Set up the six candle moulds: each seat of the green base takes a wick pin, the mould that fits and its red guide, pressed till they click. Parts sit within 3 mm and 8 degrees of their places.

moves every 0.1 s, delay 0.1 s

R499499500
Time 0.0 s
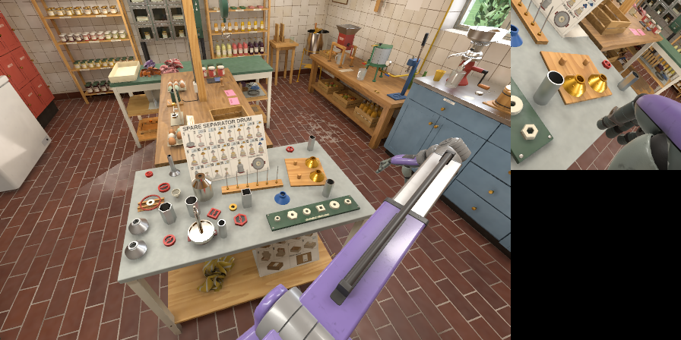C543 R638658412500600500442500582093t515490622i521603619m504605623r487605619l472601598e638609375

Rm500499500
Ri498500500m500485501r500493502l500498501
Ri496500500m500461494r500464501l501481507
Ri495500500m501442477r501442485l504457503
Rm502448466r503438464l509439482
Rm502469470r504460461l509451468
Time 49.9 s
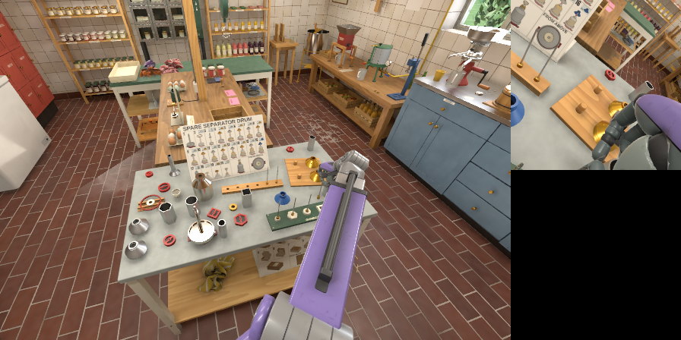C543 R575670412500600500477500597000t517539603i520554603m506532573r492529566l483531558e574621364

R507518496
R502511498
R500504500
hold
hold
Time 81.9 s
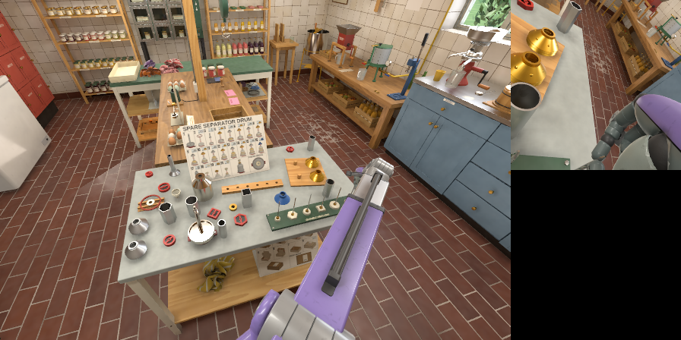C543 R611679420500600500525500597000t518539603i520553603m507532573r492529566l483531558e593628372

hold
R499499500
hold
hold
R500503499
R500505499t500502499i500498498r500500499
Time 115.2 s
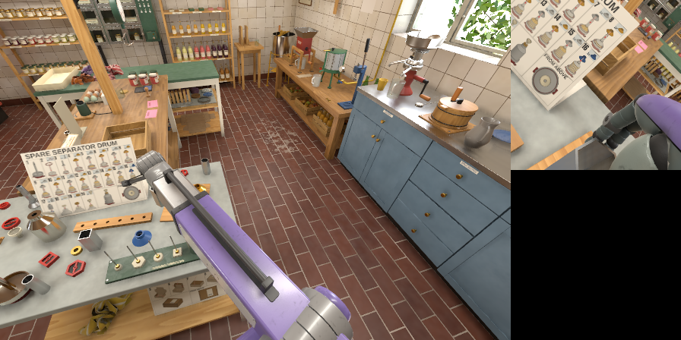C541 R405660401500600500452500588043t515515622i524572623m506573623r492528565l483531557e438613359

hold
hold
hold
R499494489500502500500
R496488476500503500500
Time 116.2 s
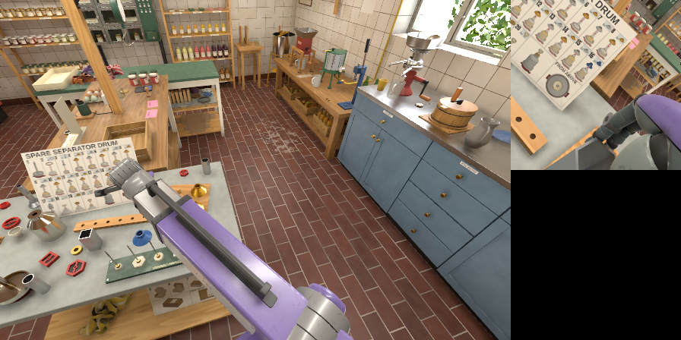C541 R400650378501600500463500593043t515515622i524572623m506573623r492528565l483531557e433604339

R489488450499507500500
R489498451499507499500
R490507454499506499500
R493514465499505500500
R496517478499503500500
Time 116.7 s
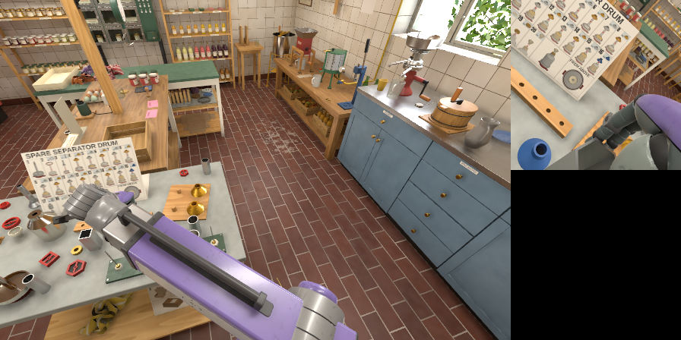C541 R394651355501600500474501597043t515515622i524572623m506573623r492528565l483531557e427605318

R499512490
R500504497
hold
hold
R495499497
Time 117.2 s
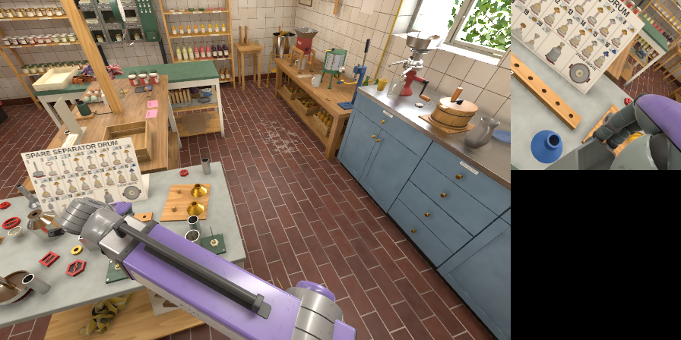C541 R393654352501600499475501597043t515515622i524572623m506573623r492528565l483531557e426607317

R491499495500499500500
R493499496
hold
hold
R501499500
hold
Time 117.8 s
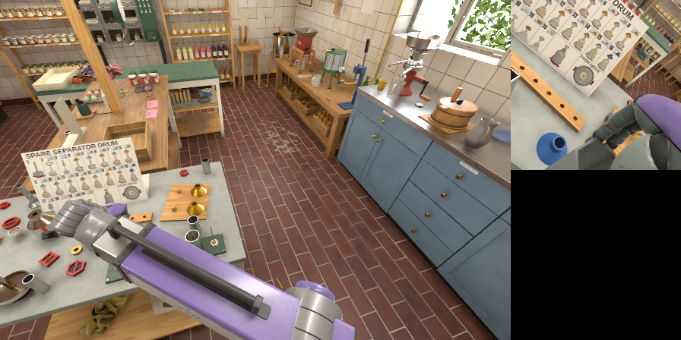C541 R390654351501600499474501597043t515515622i524572623m506573623r492528565l483531557e423607316

R501506500
R501519500
R501532500
R501540500
R501543500
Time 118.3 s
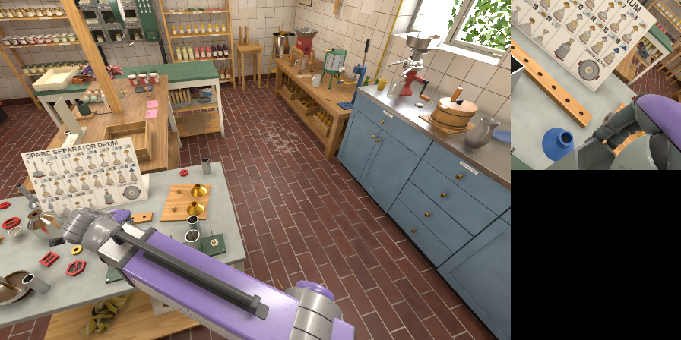C541 R390666351502600499474501597043t515515622i524572623m506573623r492528565l483531557e423617316

R501544500
R502538500
R502530500
R501521500
R501516500
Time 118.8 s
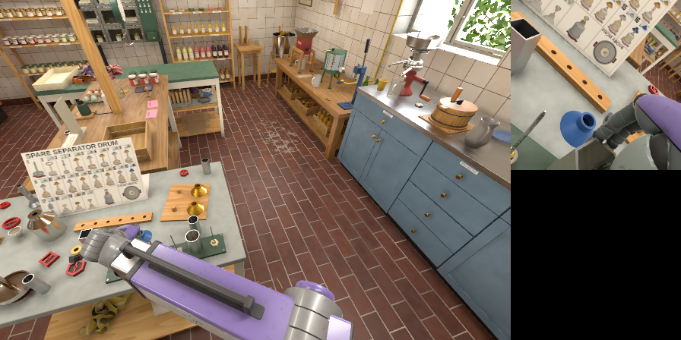C541 R390685351502600499474501597043t515515622i524572623m506573623r492528565l483531557e423632315

R501510500
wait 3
R501501500t501514498i499492499m500494499r500500499
Rt501500500i501500500m500501500r500500499
Rt500499500i500501500r499500500
Rr499500500
Rt500499500i499500500m500501500r500500499
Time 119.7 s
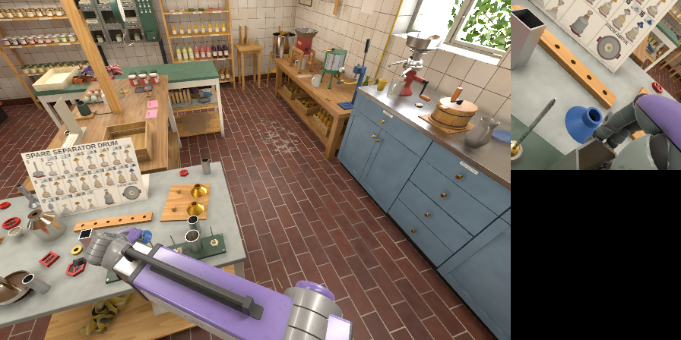C541 R390688351501600499474501597046t515514622i524574623m506575623r492528565l483531557e423635315

Ri500501500r500500499
Rt500495500i500505500m500505500r501500500l500500501
Ri500510500m500507500r500500504l500500502
Rt500497500i500507500r499502509l500500505
Rt500502500l499500507
R501491499r499502508l500500510
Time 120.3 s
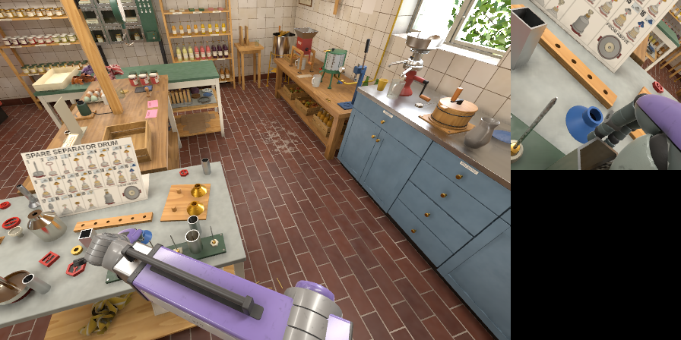C541 R390688351501600499474501597059t515509622i524583623m506582623r492529571l483531560e423635315

R502476497501499501500t500503500l499501509
R502473497501498502500r500501503
R502483498r500501501
Rl500501502
hold
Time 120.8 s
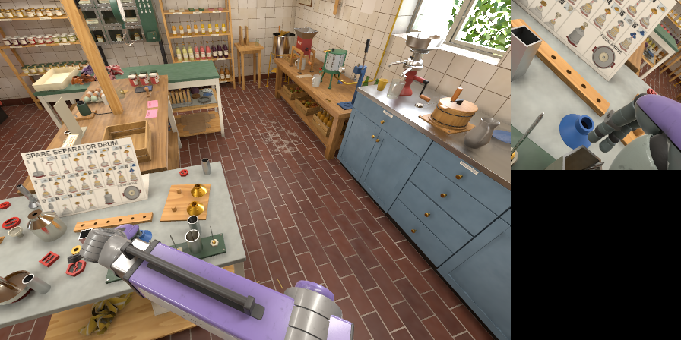C541 R390680350500600500472500596056t515512622i524583623m506582623r491531578l482532570e425628314

Rt500502500m500498500
Rt500505500i500497500m500495500
Rt500508500i500493500m500492500
Rt500511500i500490500m500490500
Ri500491500m500495500
Rm500495500
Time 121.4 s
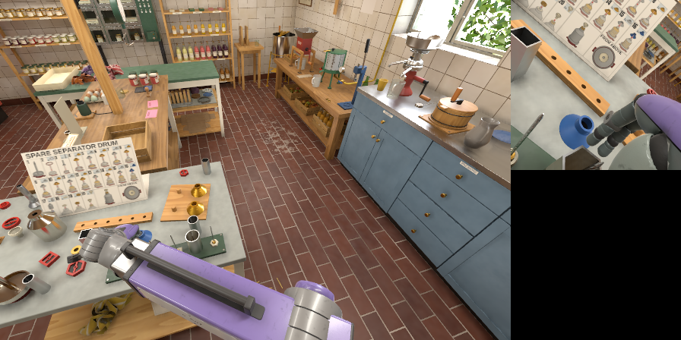C541 R390680350500600500472500596038t515521622i524575623m506573623r491532578l482532570e425628314

Rt500494500i500497500m500499500
Rt501505498i499493499m500493499r500499497l501500499
R501500500t500500499i500501500m500501500r500499500l501500501
R501507500t500502500i500502500r500499500
R501513500r500500501
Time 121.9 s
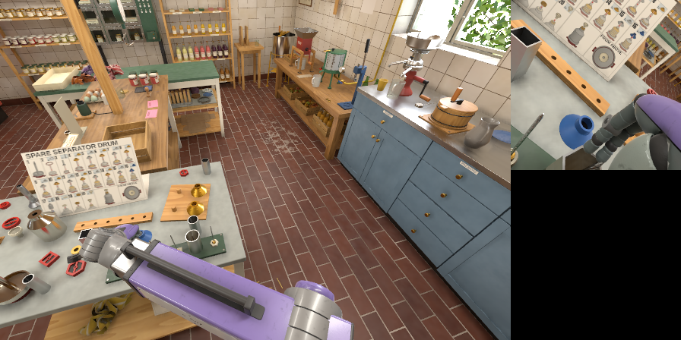C541 R390680350500600500472500596029t515525621i523569623m506569623r491531578l482532570e425629314

R501511500
R501508500
R501500501m501503502r500500499
R501491501
R501490500t500499500
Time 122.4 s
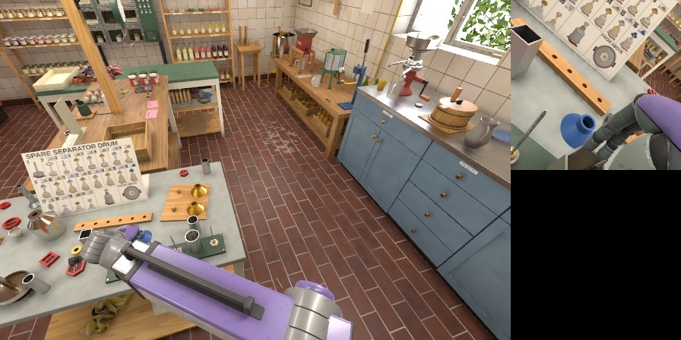C541 R390681350500600500472500596033t515524622i524571623m506571622r491531579l482532571e424629315

hold
Rm500499500
hold
hold
R494488501500496500500t500497500i500503500m499503500
R486478502500491500500t500493500i500507500m499507500
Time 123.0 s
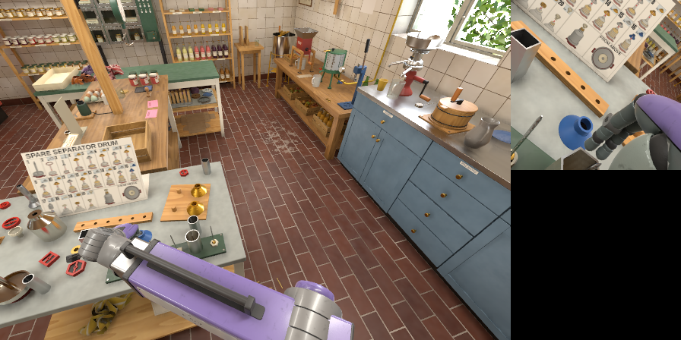C541 R390679350500600500472500596034t515523622i524572623m507572623r491531579l482532571e424626314

R477476502500486500500t500490500i500510500m500510500
R472479501500483500500t500489500i500511500m500511500
R469484501500481500500t500489500i500511500m500511500
R470489500500480501500t500491500i500508500m500508500
R471493500500480501500
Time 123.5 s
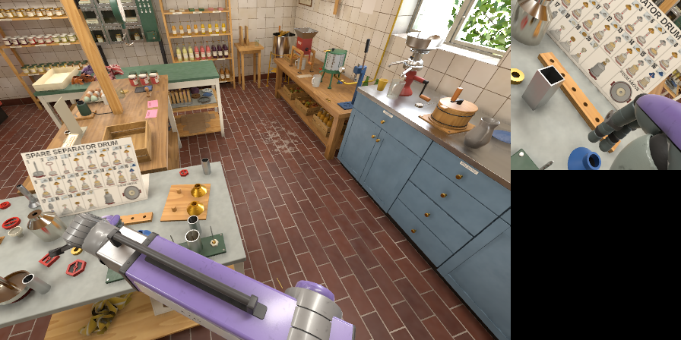C541 R376668350501600500447500585063t515509622i524587623m506587623r491531579l482532571e417619319

R471495499500481501500
R472498499500481501500
R473500498499480501500
R474503498499480501500
R475505498500481501500
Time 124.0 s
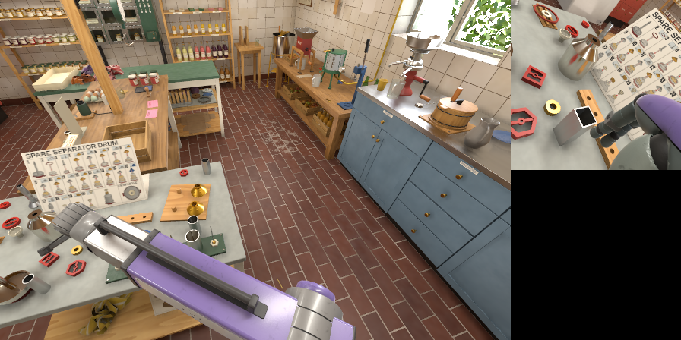C541 R361667350501600500421501561069t515505622i524589623m506589623r491531579l482532571e407618326

R476508497500481501500
R476510496500480501500
R477512496499480500500
R478514497499481500500
R480516497500481501500
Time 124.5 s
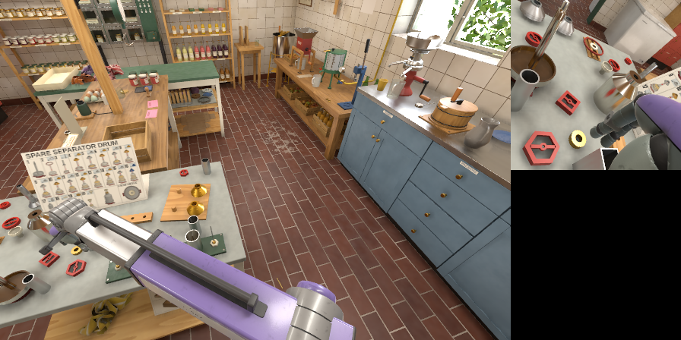C541 R348673348501600500405501530069t515505622i524589623m506589623r491531579l482532571e397623333

R481518496500481501500
R482521496499480501500
R482523497499480501500
R483527497499480500500
R485529497500481500500
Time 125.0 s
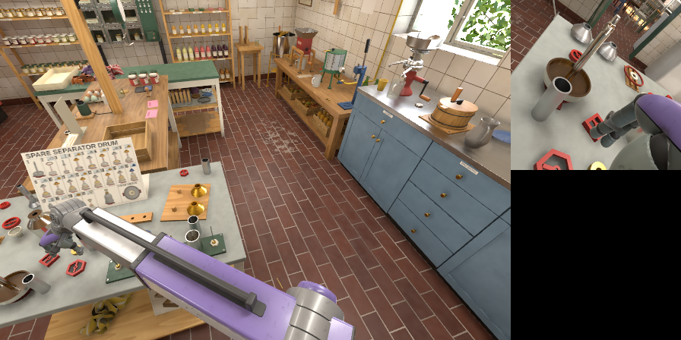C541 R338683346500600500400500495069t515505622i524589623m506589623r491531579l482532571e387633341

R488530497500485501500
R493527498500489501500
R497517499
hold
R501499500499500500500
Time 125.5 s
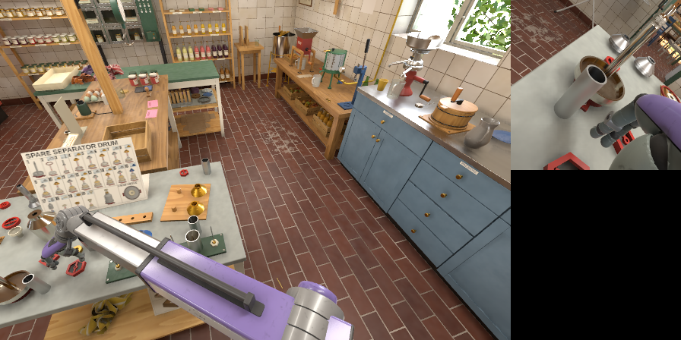C541 R333696346500600500403500475069t515505622i524589623m506589623r491531579l482532571e381643345

hold
R501499500500500500500
R502505500
R502516501500501500500
R502522502
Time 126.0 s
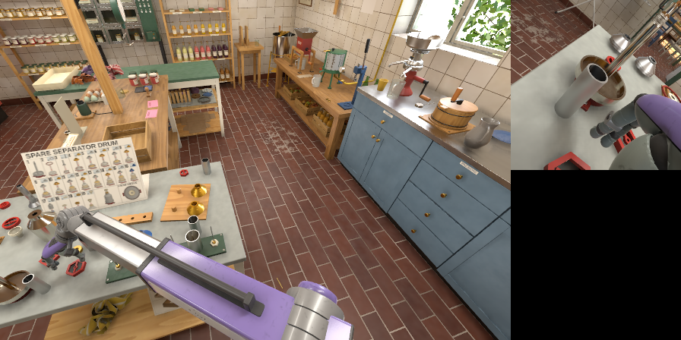C541 R333698346500600500403500475069t515505622i524589623m506589623r491531579l482532571e381645345

R501521501
R501515500
hold
hold
hold
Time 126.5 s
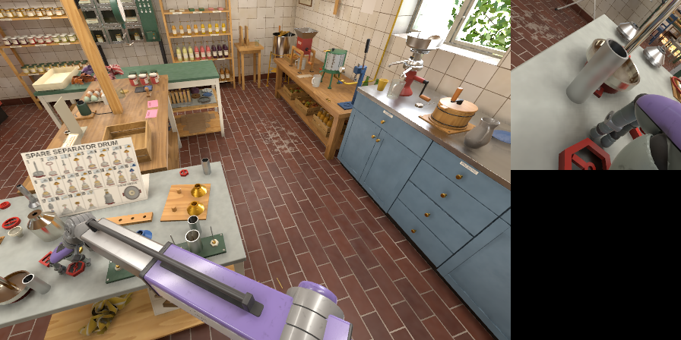C541 R333706346500600500403500476069t515505622i524589623m506589623r491531579l482532571e381651345

Rt500503500i500498500m500497500
Rt500505500i500497500m500495500
Ri500496500
Rt500504500i500495500m500495500
Ri500494500m500495500
Rt500502500i500495500m500495500
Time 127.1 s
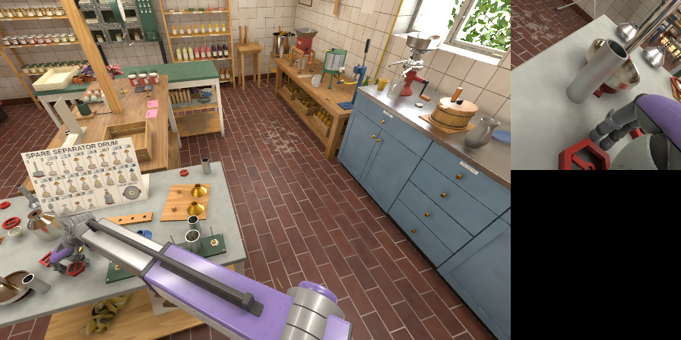C541 R333706346500600500403500476058t515510622i524584623m506583623r491531579l482532571e381651345

Rt500502500i500495500m500494500
Rt500503500i500495500m500494500
Rt500499500i500495500m500499500
Rt500505499i500498500m500497499
Rt501518497i499493499m500491497r500499496l501500498
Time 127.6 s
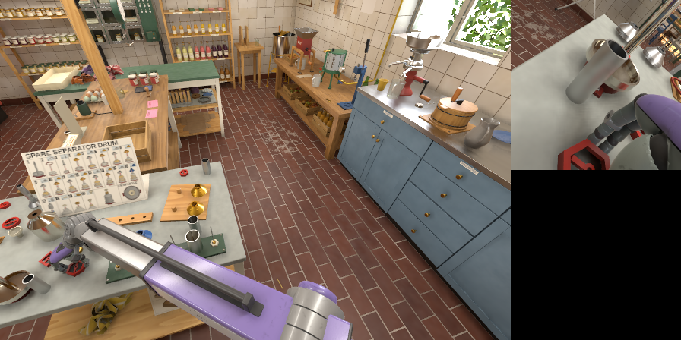C541 R333706346500600500403500476053t515511622i524578623m506579624r491531579l482532571e381651345

Rt502529494i499488499m500485496l501499496
R501496500t502531492i499484498m499483495r500499496l502499496
R501490500t502531492i499483498m499482495r500499496l502499496
R501483500r500499496l502499496
R502477500r500499496l501499496
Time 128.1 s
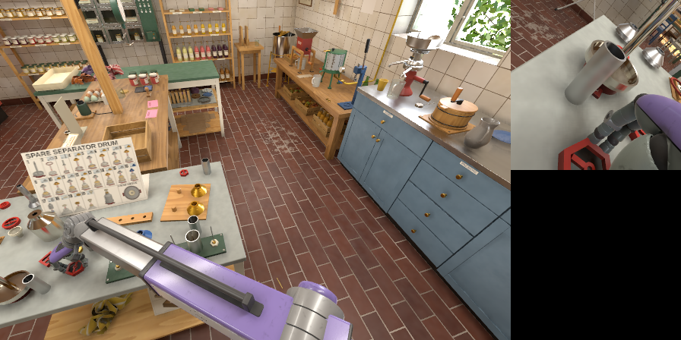C541 R333704346500600500403500476049t516514622i524578623m506578623r492530574l483531565e381648345

R502475500t502531491r500499496l501499496
R501473500r500499496
R501478499r500499496l500500498
R501488499r500499496l500501498
hold
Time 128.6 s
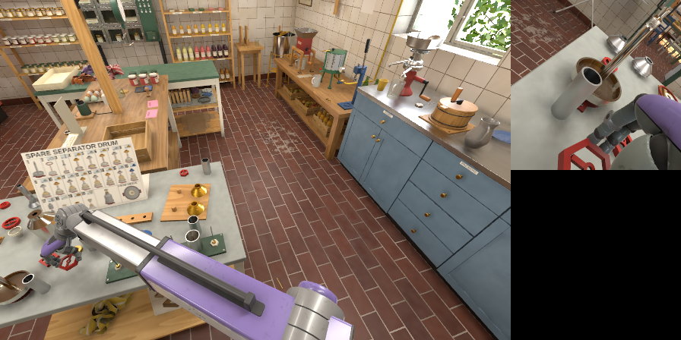C541 R333692346500600500403500476049t516514622i524578623m506578623r492528569l484530560e381639345

Rr500500496l500501499
hold
R502497500500501500500t501531491r500500497l500501499
R506489501500507500500
R510481502500513500500
R514477503500517500500r500501497
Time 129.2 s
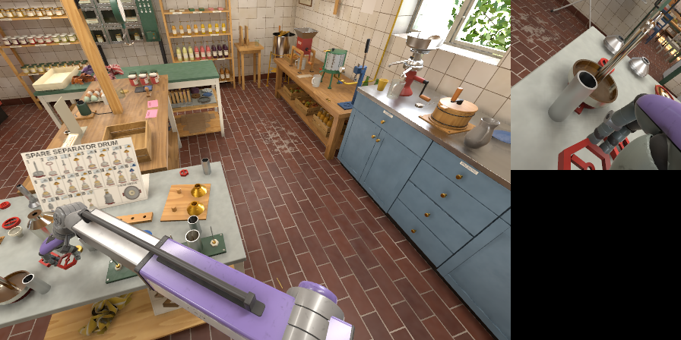C541 R334690346500600500402500482049t515514622i524578623m506578623r492528565l483531557e384636343

R517477504500520500500
R519478504500520500500
R520479504500520500500
R521480504500520500500
R522481504500520499500
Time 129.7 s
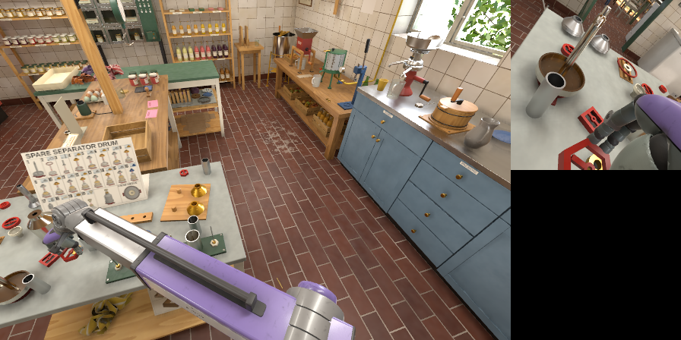C541 R343679348500600499401500517049t515514622i524578623m506578623r492529564l483531556e394627336

R524481504500521499500
R526482505500520500500
R528483504500520500500
R529484504500520499500
R529486503500520499500
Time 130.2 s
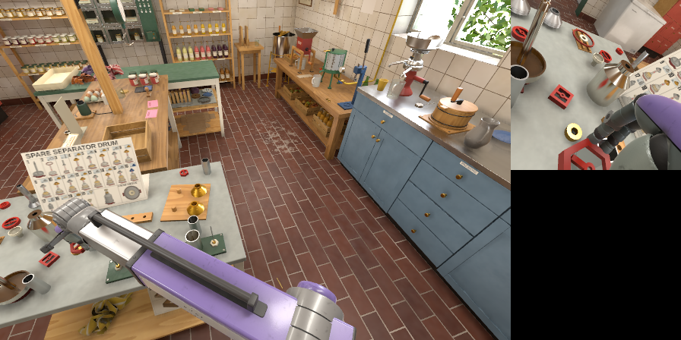C541 R355670350500600498414501551049t515514622i524578623m506578623r492529564l483531556e405620329

R531488503500520499500
R532489503501521499500
R533491502500521499500
R535494501500520499500
R535496500500520499500
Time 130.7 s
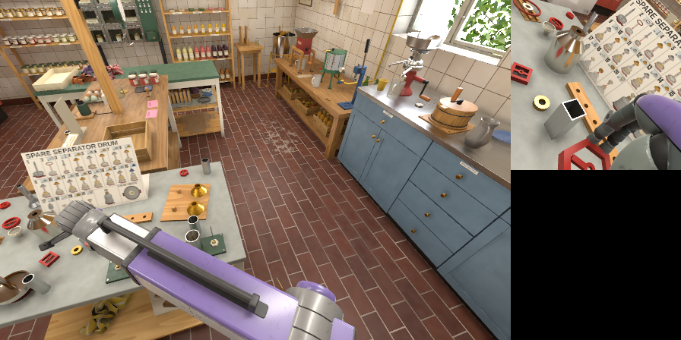C541 R371665352499600498438501579049t515514622i524578623m506578623r492529564l483531556e416616322

R536500499500520500500
R536504498500520500500
R533510497500517499500
R526513497500513499500
R516510499500508499500
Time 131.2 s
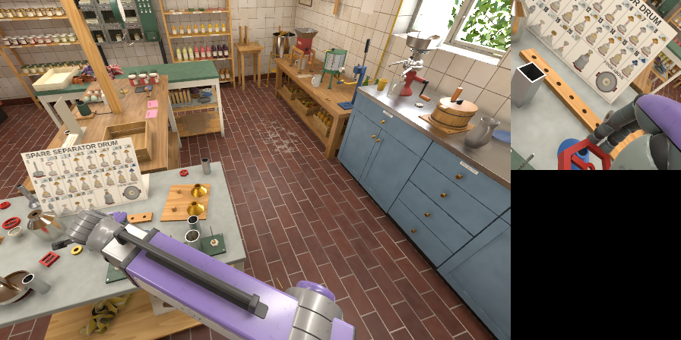C541 R388667351498600498467501594049t515514622i524578623m506578623r492529564l483531556e425619316

hold
hold
hold
R501505500
R501511500500501499500
